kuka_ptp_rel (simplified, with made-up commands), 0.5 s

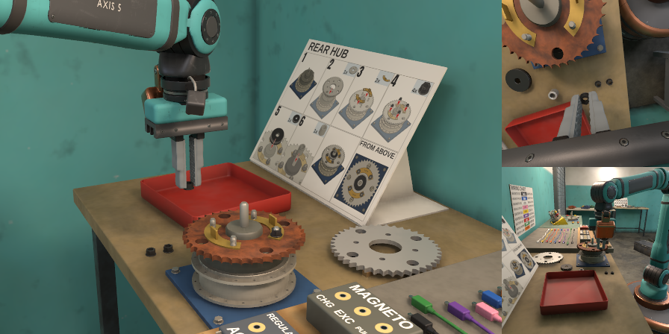R joints -34 -5 107 0 79 -56, 504 302 126, 0 -1 -100, -100 0 0, 12. Base. Camera 180 -513 438, 44 84 -32, 89 -46 0

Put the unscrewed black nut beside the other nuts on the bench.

PTP_REL {A1 -1.91, A2 2.03, A3 2.22, A4 0.03, A5 -4.28, A6 59.29}
GRIP(0.0)
